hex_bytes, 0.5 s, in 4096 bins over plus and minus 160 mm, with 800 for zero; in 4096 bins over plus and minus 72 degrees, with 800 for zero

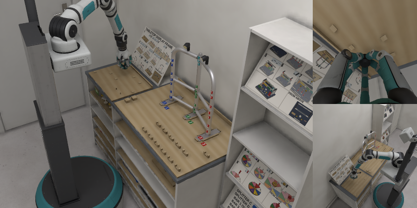R -214 1379 2266, 6 99 11, -51 -6 86, 22, tips 0 -18 145, 17 -6 145, 12 15 146, -11 16 146, -19 -5 146. Base. Camera 1488, 0 60 80, 100 -1 0

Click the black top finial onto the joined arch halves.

77D2433C481B8088DDDD88008008008008008008008008007F77F87F380E7F67F2800800800
